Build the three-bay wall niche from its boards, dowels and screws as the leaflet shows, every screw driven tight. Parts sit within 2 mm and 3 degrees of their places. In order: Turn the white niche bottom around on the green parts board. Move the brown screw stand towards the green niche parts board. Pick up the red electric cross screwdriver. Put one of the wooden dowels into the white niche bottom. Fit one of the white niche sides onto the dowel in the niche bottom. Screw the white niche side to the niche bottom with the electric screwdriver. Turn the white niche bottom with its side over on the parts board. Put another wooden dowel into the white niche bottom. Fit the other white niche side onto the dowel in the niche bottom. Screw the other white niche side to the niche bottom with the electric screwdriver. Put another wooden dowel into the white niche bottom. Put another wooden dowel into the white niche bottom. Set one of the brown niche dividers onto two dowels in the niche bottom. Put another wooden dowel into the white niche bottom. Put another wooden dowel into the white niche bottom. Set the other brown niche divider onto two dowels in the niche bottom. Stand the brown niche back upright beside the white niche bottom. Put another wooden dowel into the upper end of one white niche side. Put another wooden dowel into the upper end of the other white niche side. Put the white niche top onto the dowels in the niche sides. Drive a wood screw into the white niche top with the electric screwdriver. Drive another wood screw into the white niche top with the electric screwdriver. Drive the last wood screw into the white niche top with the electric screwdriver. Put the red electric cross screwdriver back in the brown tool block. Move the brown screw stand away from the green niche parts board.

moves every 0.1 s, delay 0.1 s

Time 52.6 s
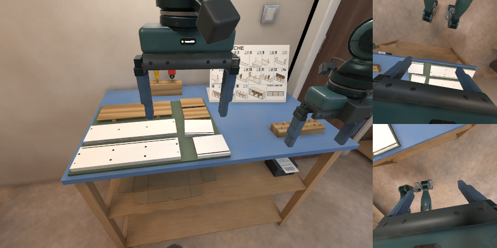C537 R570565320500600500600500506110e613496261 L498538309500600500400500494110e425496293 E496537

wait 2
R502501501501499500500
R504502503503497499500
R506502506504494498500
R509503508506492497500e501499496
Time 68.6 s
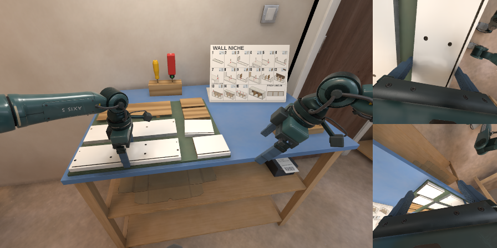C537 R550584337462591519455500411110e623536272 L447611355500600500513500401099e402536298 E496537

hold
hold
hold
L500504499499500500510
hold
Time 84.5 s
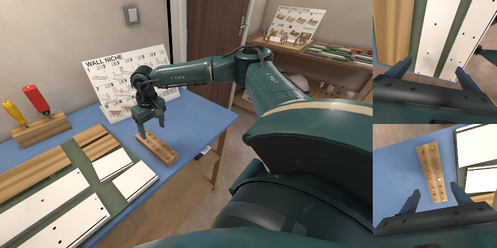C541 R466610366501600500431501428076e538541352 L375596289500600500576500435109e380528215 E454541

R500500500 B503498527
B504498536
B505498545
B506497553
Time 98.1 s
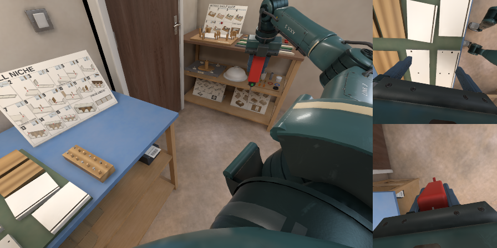C541 R567571413508598518595498469042e583537333 L375596289500600500576500435109e380528215 E454541

L531486530500500500460
L539495538500500500460
L543503543501498500460
L544508544502496499460
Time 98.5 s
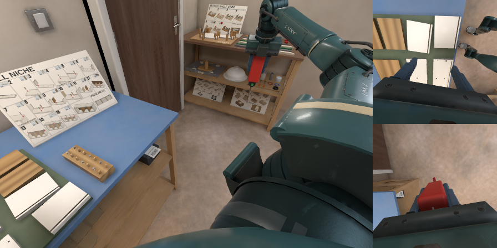C541 R567571413508598518595498469042e584537333 L387591301500600500576500435080e385526226 E454541

L545513543504493498460
L544516543505491498460
L543520543506489497465
L542525542507487497500
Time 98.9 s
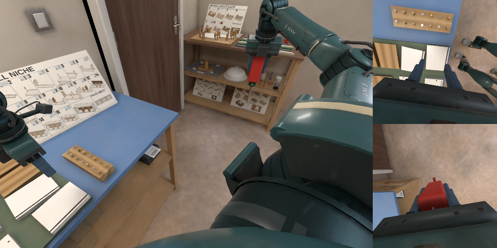C541 R567571413508598518595498469042e584537333 L406597319502600505582501443044e395531243 E454541

L538532538508486497500
L533537534508486497500
L522538524506489497500
L512534513505492498500
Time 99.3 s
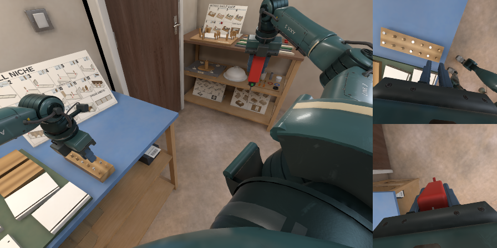C541 R567571413508598518595498469042e584537333 L423610336506599515592501461018e408541255 E454541

L504521506503495499500
L501507502
L499500500501500500500
L499500499
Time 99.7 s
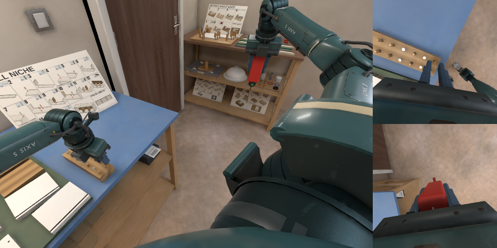C541 R567571413508598518595498469042e584537333 L427619340506598519595500468018e412547257 E454541

hold
hold
hold
L500508501
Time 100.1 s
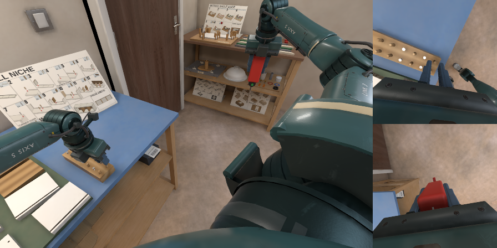C541 R567571413508598518595498469042e584537333 L427619339506598520595500468018e411547256 E454541

L501516501
L501517501
L500513500
L500508500
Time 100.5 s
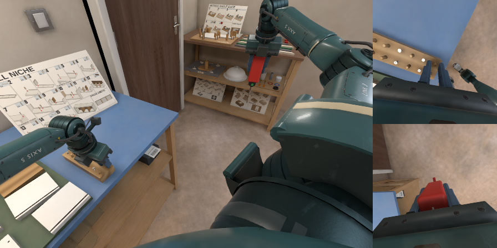C541 R567571413508598518595498469042e584537333 L427625340506598520595500468018e413550257 E454541

hold
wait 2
E506500
E524501
E553502
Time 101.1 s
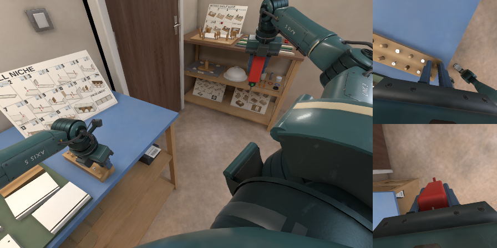C541 R568571413508598518595498469042e584537333 L427626340507598520595500468018e414551258 E454541

E585503
E615504
E637505
E652506
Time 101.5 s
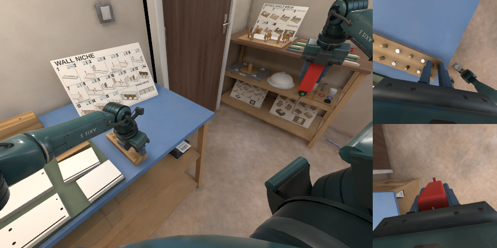C542 R630570374514598514577498436042e616536294 L473626358513598516576500435018e430551287 E476542

E657506
E653505
E640505
E618504
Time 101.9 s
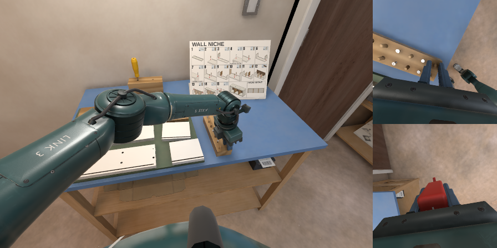C543 R687570276519598504528498404042e631536217 L548625350520598506527500404018e473550315 E509543

E589503
E555502
hold
hold
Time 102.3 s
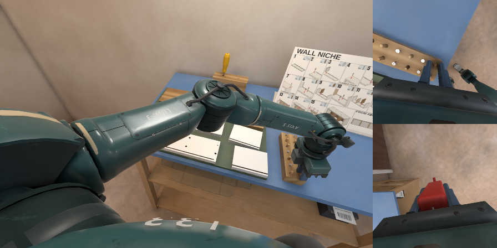C544 R688570188519598495483498401042e612536160 L596625316521598496482500402018e512550317 E535544

hold
hold
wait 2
L500500500500500500482
hold
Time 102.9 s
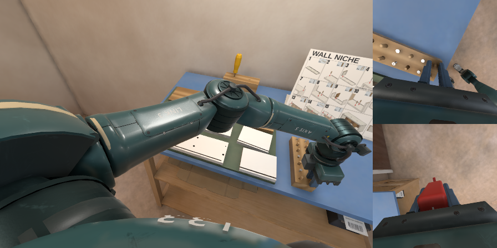C544 R687570184519598495481498402042e610536157 L598625314520598496480500402018e514550317 E537544

hold
hold
hold
hold
hold
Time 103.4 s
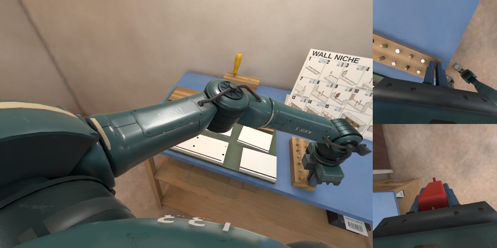C544 R687570184519598495481498402042e610536157 L598625314520598496480500402006e514550317 E537544

L500496500
L499491500500500501500
L497483501500501501500
L494477502500503501500e496482509
